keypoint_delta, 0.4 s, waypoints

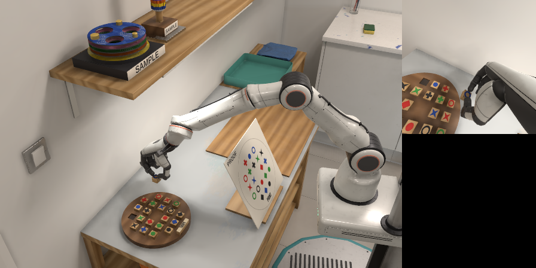R -199 1100 1184, 2 99 -11, -81 8 58, 9, tips 24 43 155, 25 84 157, 9 62 98, -14 58 87, -30 57 78. Base. Camera 1971, -1 60 80, 100 2 0

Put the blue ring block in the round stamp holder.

R423532404494500502506498490t500503499i500497499m500500500r500500500l501500500 B500500500
